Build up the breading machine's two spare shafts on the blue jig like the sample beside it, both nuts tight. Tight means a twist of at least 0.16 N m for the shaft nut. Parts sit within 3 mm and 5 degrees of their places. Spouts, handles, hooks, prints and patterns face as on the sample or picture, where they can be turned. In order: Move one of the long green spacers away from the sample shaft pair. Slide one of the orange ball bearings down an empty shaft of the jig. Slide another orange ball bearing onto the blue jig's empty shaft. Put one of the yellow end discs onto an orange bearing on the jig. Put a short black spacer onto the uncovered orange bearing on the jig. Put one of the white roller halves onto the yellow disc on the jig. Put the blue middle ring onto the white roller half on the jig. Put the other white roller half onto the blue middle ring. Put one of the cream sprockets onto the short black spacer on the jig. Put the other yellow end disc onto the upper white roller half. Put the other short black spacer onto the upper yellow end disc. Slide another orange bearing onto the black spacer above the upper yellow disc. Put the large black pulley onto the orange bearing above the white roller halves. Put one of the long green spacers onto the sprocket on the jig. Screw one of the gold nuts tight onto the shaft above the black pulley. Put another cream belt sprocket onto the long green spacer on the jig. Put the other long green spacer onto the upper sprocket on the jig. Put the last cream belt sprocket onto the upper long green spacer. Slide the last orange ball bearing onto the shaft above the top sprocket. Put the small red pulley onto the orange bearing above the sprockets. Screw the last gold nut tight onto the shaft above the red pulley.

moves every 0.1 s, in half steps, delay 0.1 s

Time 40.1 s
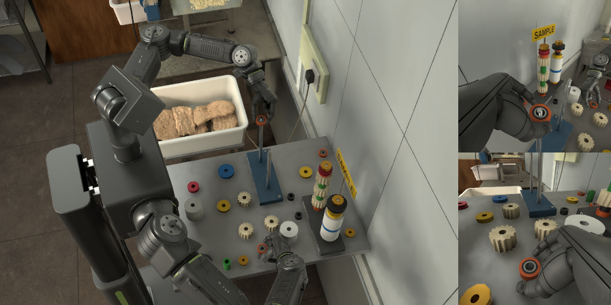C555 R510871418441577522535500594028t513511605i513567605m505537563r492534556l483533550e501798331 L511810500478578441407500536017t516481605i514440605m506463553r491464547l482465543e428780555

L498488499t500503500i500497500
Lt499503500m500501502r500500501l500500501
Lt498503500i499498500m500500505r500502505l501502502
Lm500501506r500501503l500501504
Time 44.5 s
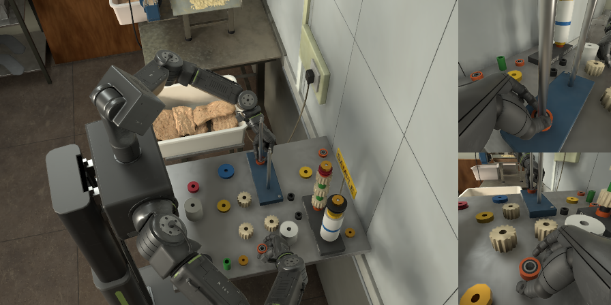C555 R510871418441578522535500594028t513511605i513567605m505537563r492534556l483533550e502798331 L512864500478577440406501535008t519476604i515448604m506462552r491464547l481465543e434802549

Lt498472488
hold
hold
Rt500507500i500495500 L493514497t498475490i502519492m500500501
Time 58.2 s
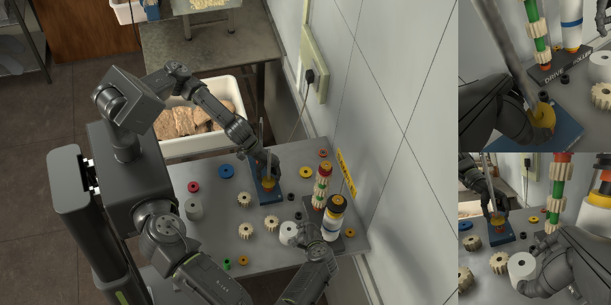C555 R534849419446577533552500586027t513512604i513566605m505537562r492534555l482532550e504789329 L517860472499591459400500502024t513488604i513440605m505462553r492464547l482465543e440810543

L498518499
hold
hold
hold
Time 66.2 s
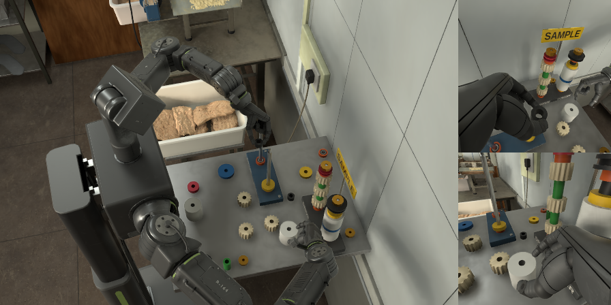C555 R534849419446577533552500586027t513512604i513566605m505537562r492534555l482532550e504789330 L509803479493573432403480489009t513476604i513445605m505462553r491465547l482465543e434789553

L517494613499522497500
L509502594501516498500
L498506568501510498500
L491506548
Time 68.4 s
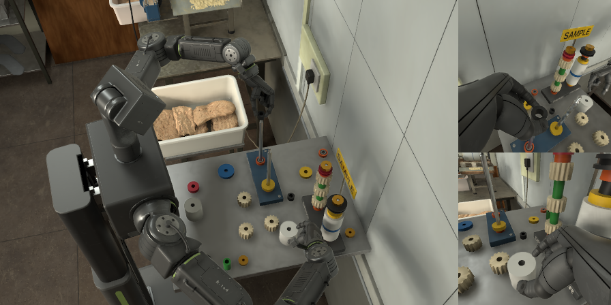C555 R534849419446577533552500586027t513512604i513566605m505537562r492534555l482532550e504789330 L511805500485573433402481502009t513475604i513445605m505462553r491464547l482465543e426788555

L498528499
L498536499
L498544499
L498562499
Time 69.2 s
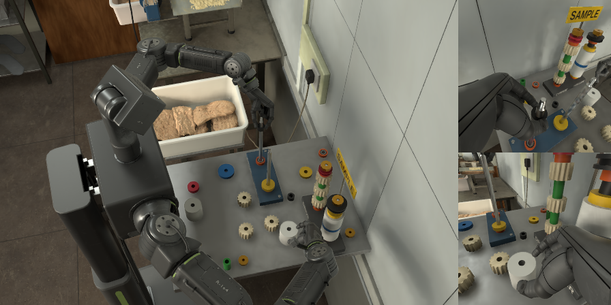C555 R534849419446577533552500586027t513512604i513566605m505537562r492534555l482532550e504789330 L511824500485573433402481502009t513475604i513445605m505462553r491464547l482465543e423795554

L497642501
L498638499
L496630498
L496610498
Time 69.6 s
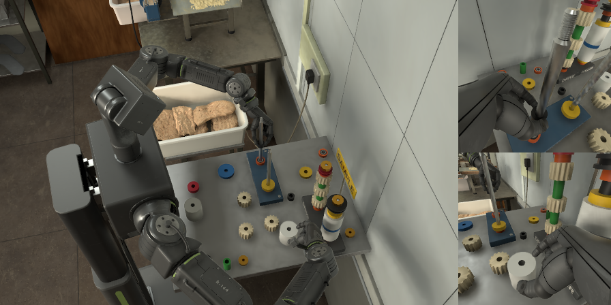C555 R534849419446577533552500586027t513512604i513566605m505537562r492534555l482532550e504789330 L511847500485572433402481502009t513475604i513445605m505462553r491464547l482465543e423802551

L496586498
L498558499
L498536499
L498518499
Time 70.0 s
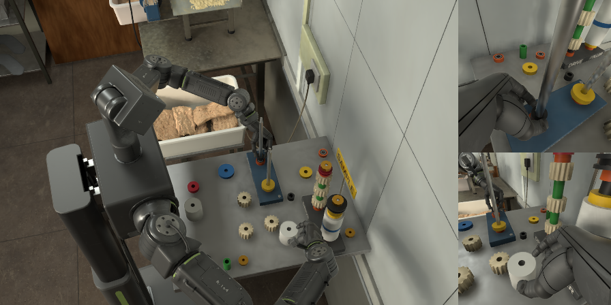C555 R534849419446577533552500586027t513512604i513566605m505537562r492534555l482532550e504789329 L511861500485573433402481502009t513475604i513445605m505462553r491464547l482465543e424807549

hold
hold
hold
R498506514t500497500i500503500 L498500499t501490497i501510497
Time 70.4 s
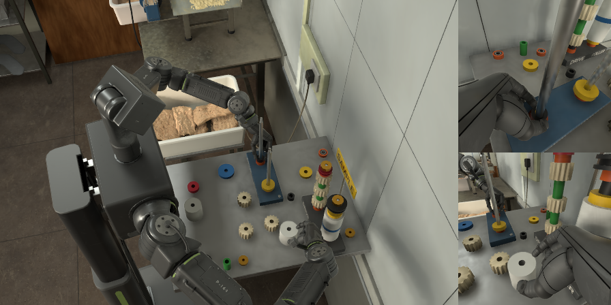C555 R534849419446577533552500586027t513512604i513566605m505537562r492534555l482532550e504789330 L511862500485573433402481502009t513476604i514445605m505462553r491464547l482465543e424808548

R497512529498500499500t500492500i500509500 L498498499t500497499i500503499
R499516540498498499500t500487500i500513500 Lt500501500i500499500
R501518539 L497496503t500501500i500499500
R500520530 L496490516500502500500t500501500i500498500
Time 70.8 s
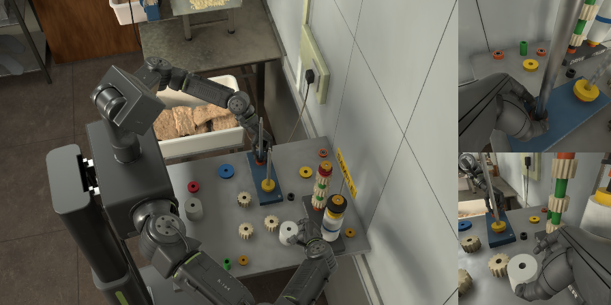C555 R534851423446577532551500586042t513503604i513577605m505537562r492534555l482532550e506791333 L511862500485573433402481501011t513478604i513444605m505462553r491464547l482465543e424808548

R499524519 L493482532500506500500t500502500i500498500
R496518509 L478474547501514498500t500506500i500494500m500500501r500501501l500500501
L460468555502524496500t500512500i500488500m500501505r500502503l500501503
L440466547500534494500t500516500i500484500m500500505r500501505
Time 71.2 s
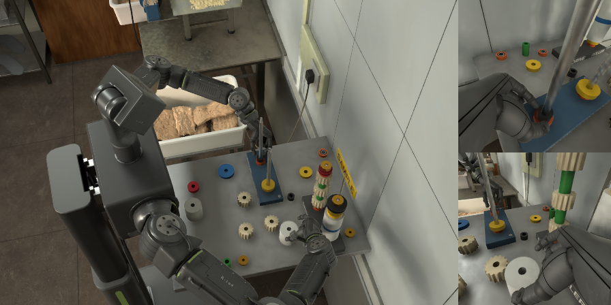C555 R534854427445577532551500586047t513499604i513579605m505537562r492534555l482532550e508793336 L509860505482573434402481506018t513481604i513439605m505462554r491465548l482465544e422805550

L429466531501540492500t499517500i499483500m500500505l501501504
L424472501499546491500i499489500m500500505r500500502l501501503
L424480475499548493500t500507500r500500502l501501503
L428486449498548495500
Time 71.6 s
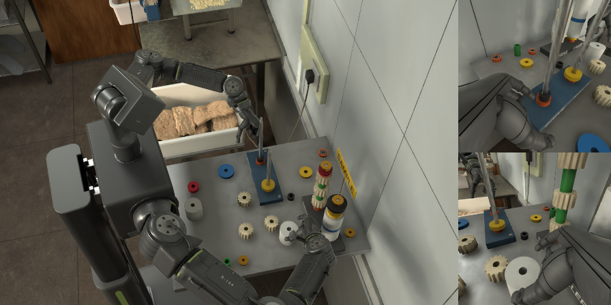C555 R534854427446578532551500586047t513499604i513579605m505537562r492534555l482532550e508793336 L498855510472575440405486527044t512499604i513421605m505463561r491466552l482467548e416802552

L433492431498548495500r500500502
L436494418498550495500r500500502l500500501
L440496409498550495500e515510495
L442498403498550495500
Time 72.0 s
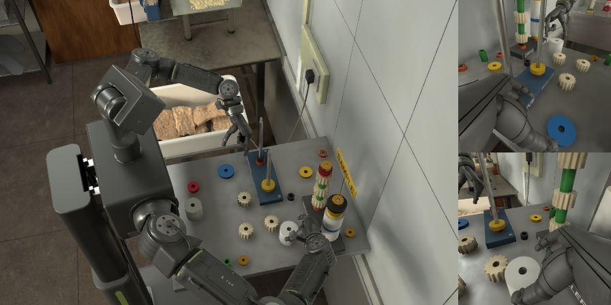C555 R534854427446578532551500586047t513499604i513579605m505537562r492534555l482532550e508793336 L487853499459575448415489552047t513501604i512421605m505463562r492466555l482467550e415802552

L444498404498548495500
L446498404498548495500
L447496407496548494500
L450496406496548494500
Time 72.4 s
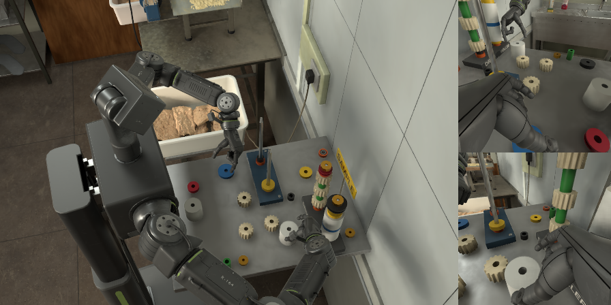C555 R534854427446578532551500586047t513499604i513579605m505537562r492534555l482532550e508793336 L477853484449576461432492573047t513501604i512421605m505463562r492466555l482467550e420806550

L450494406495548496500
L450494406495548496500
L449494408495546496500
L452496411495544496500e559534468
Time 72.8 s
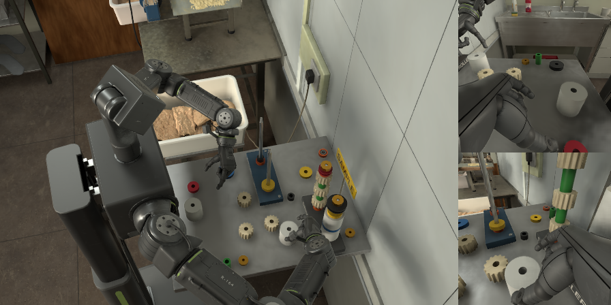C555 R534854427446578532551500586047t513499604i513579605m505537562r492534555l482532550e508793336 L469853470441577474455496589047t513501604i512421605m505463562r492466555l482467550e427812545

L454498416495540496500e562522471
L459502427496534498500e561514473
L464504440496528498500e553508476
L470510457496520498500e538506481
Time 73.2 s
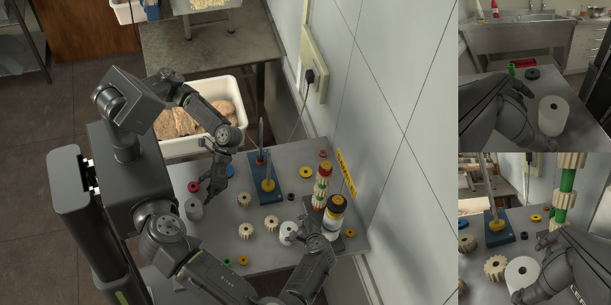C555 R534854427446578532551500586047t513499604i513579605m505537562r492534555l482532550e508793336 L462853457438577486476499597047t513501604i512421605m505463562r492466555l482467550e437816541

L477514471498514499500e526502489
L485512485498508499500
hold
hold
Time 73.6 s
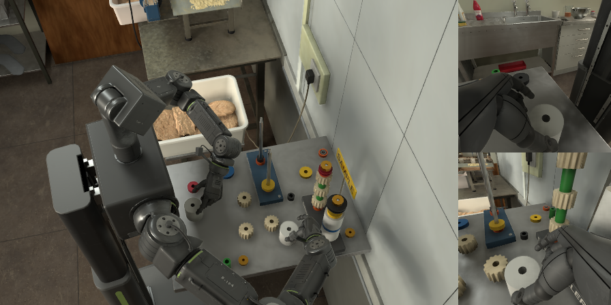C555 R534854427446577532551500586047t513499604i513579605m505537562r492534555l482532550e508793336 L458855452438577490484500599047t513501604i512421605m505463562r492466555l482467550e440816539

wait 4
L499500502
hold
hold
hold
L489508500
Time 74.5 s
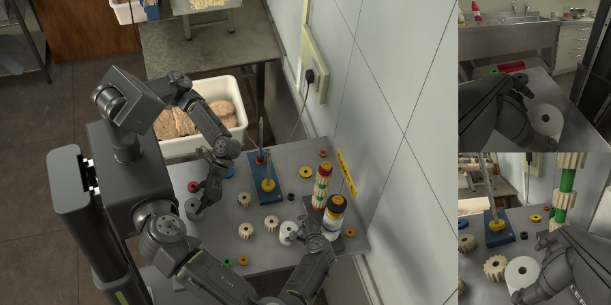C555 R534855427446577532551500586047t513499604i513579605m505537562r492534555l482532550e508793336 L458855452438577490484500599047t513501604i512421605m505463562r492466555l482467550e440816539

L481518499
L479524498
L484522498
L490518498
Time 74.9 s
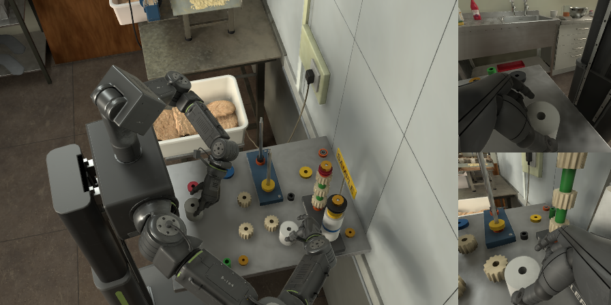C555 R534854427446577532551500586047t513499604i513579605m505537562r492534555l482532550e508793336 L456858452437577490484500599047t513501604i512421605m505463562r492466555l482467550e438817539

hold
hold
L497502501
hold
hold
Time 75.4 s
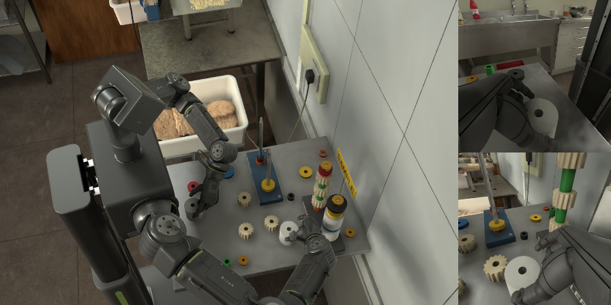C555 R534854427446577532551500586047t513499604i513579605m505537562r492534555l482532550e508793336 L455860452438577490484500599047t513501604i512421605m505463562r492466555l482467550e438818539

hold
L498500499t499496500i500504500
Lt499490500i500509500
Lt500493500i500503500
Lt500494500i500506500
Lt500499500i500503500
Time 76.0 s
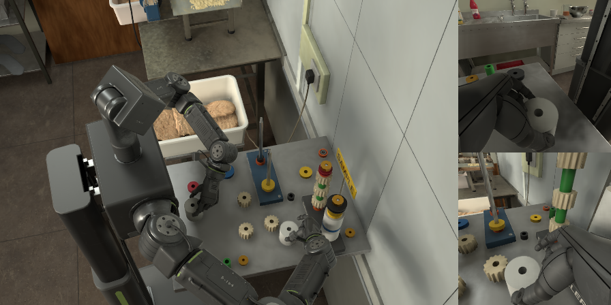C555 R534855427446577532551500586047t513499604i513579605m505537562r492534555l482532550e508793336 L455860452438577490484500599036t512494604i512427605m505463562r492466555l482467550e438818539

Lt500497500i500506500
Lt500496500i500501500
L499498502
L501482503500496500500t501495500i501506500
L505464504500492500500t501490499i501513499m500500498r500500498l500500498
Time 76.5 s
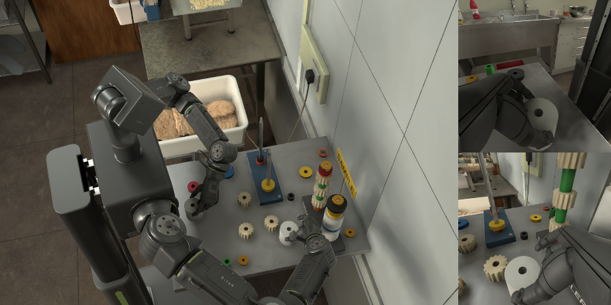C555 R534855427446577532551500586047t513499604i513579605m505537562r492534555l482532550e508793336 L455859452438577490484500599032t512491604i512429605m505463562r492466555l482467550e438817539

L517442507500482500500t501486499i501517498m500500497l501500498
L531426513500472500500r500500498
L544420518500462500500t502483498i502516498m500500497r500500498l501500498
L552418521500456500500r500500498
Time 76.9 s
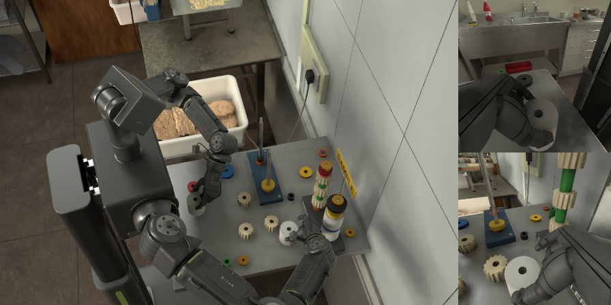C555 R534854427446577532551500586047t513499604i513579605m505537562r492534555l482532550e508793336 L460849453440578482471500596031t512491604i512432605m505463559r492466553l483467548e436813543

L556422523500454500500m500500497r500500498l500500498
L556424523500452500500
L556426523500450500500t501484498m500500498r500500498l500500498
L555426525498450499500m500500498r500500498
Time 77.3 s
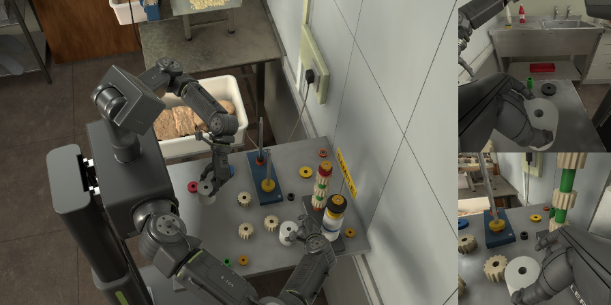C555 R534855427446577532551500586047t513499604i513579605m505537562r492534555l482532550e508793336 L470836456447578467446499584031t512491604i513431605m505463556r492466550l482467546e433806547

L556426523498450499500e484454524
L554426522498452499500t502484498m500500498r500499498l500499499
L554424522500452500500
L554424522500452500500
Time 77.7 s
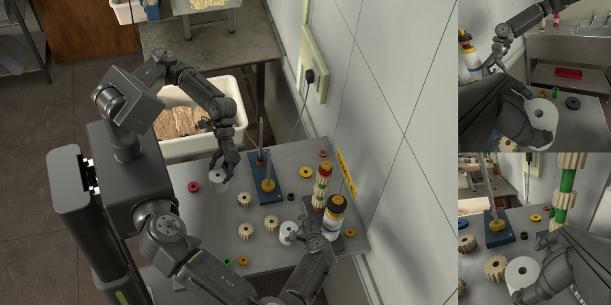C555 R534854427446577532551500586047t513499604i513579605m505537562r492534555l482532550e508793336 L480824460458578453425500566031t512491604i513431605m505463553r492465548l482467544e431799551

L554422522500450500500
L554420520498450499500m500499499r500499499l500499499
L553420519498452499500
L551424519498452499500
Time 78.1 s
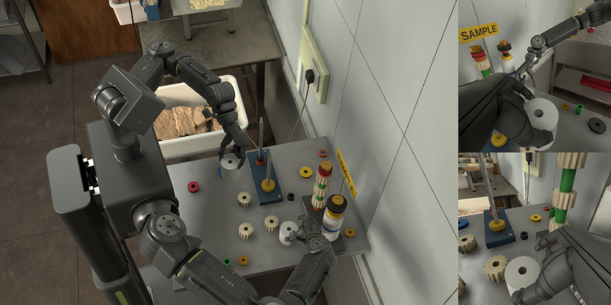C555 R534855427446577532551500586047t513499604i513579605m505537562r492534555l482532550e508793336 L489812463473578443410500543031t512491604i513431605m505462552r492465547l482466543e431792553

L551430519500452500500
L549436518500450500500
L547444517500450500500
L543452517500450500500
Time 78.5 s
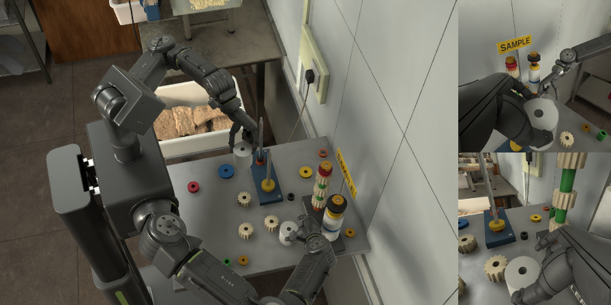C555 R534855427446577532551500586047t513499604i513579605m505537562r492534555l482532550e508793336 L499801466489578438401499516031t512491604i513431605m505462552r492464547l482465543e434788553

L543462517498450499500
L540472519499452497500
L541482517499454497500e526490494
L541488517501456498500
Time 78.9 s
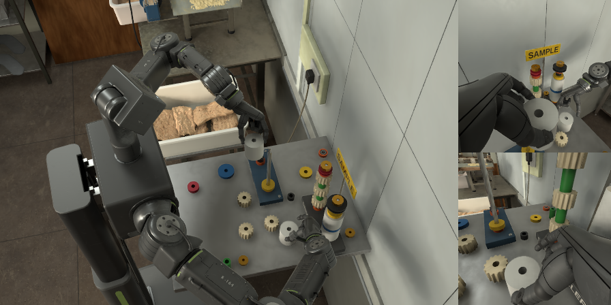C555 R534855427446578532551500586047t513499604i513579605m505537562r492534555l482532550e508793336 L506796469507578437401500489031t512491604i513431605m505462552r492464547l482465543e438786552

L539496516500462500500
L537500515500468500500
L533504514500478500500
L528504511500486500500
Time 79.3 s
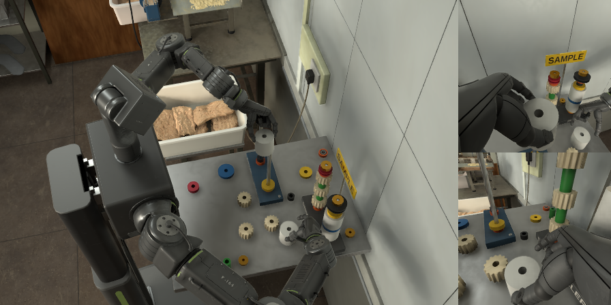C555 R534855427446577532551500586047t513499604i513579605m505537562r492534555l482532550e508793336 L514796472519578440405500469031t512491604i513431605m505462552r492464547l482465543e442786551

L517504507
L507502505
Lt503484498i501516498r499499500
hold
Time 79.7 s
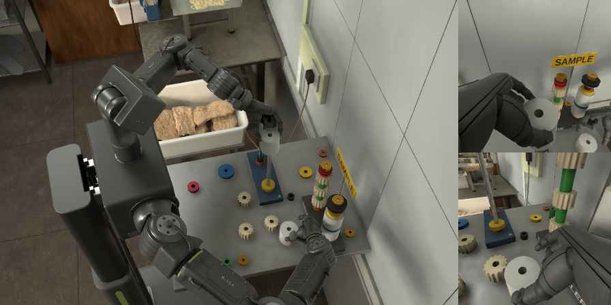C555 R534855427446577532551500586047t513499604i513579605m505537562r492534555l482532550e507793336 L516796472520578441406500467031t512491604i513431605m505462552r492464547l482465543e443786550

hold
L497500501
L499504502
L499510502
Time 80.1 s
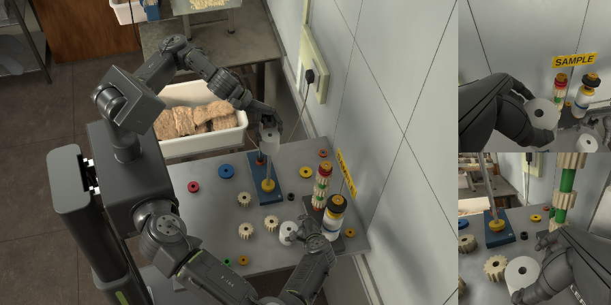C555 R534855427446577532551500586047t513499604i513579605m505537562r492534555l482532550e507793336 L516797473520578441405500467031t514491604i513431605m505462552r491464547l482465543e443787550

L497516501
L496522498
L496528498
L496534498
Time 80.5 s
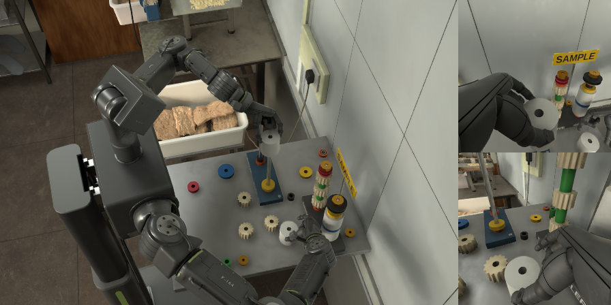C555 R534855427446577532551500586047t513499604i513579605m505537562r492534555l482532550e507793336 L516800473520578441406500467031t514491604i513431605m505462552r491464547l482465543e442788550

L497542501
L497558501t500484498
L497574501
L496594498
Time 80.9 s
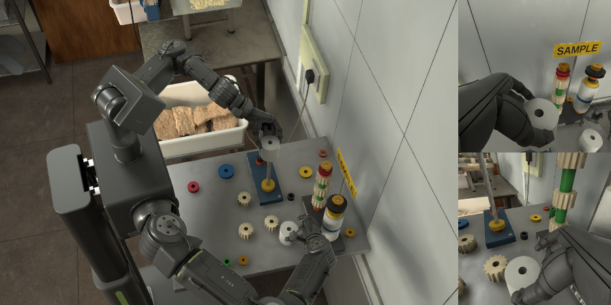C555 R534855427446577532551500586047t513499604i513579605m505537562r492534555l482532550e507793336 L516809473520578441405500467031t513491604i513431605m505462552r491464547l482465543e440793550

L496610498e477548493
L496620498e476550490
L497624501e475552488
L496620500e477552486
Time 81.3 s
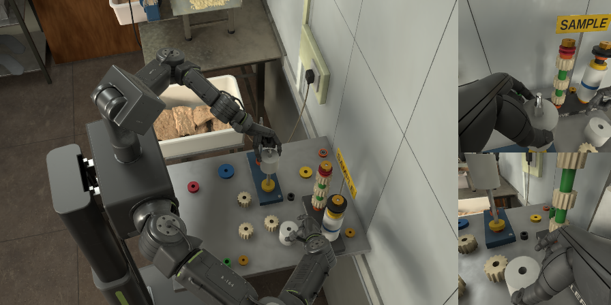C555 R534854427446578532551500586047t513499604i513579605m505537562r492534555l482532550e508793336 L516828473520578440405500467031t512491604i513431605m505462552r491464547l482465543e436801549

L497612501e481550484
L498594499e485542485
L496574498e490532487
L496550498
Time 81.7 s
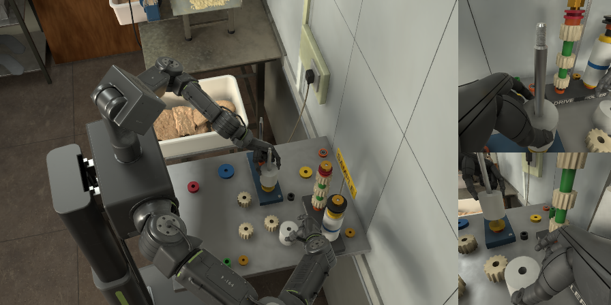C555 R534855427446578532551500586047t513499604i513579605m505537562r492534555l482532550e508793336 L516846473520578441405500467031t512491604i513431605m505462552r491464547l482465543e433808546

L496532500
hold
L497506501
hold
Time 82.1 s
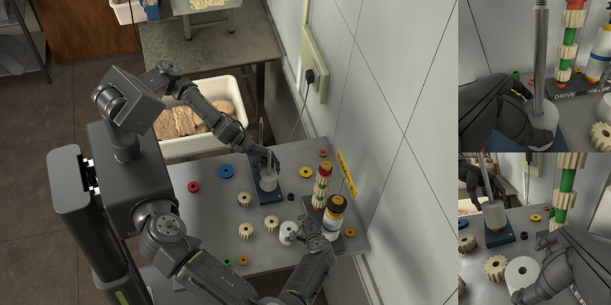C555 R534854427446578532551500586047t513499604i513579605m505537562r492534555l482532550e507793336 L516849473520578441405500467031t513491604i513431605m505462552r491464547l482465543e432810546

L500502500500498500500
hold
hold
hold
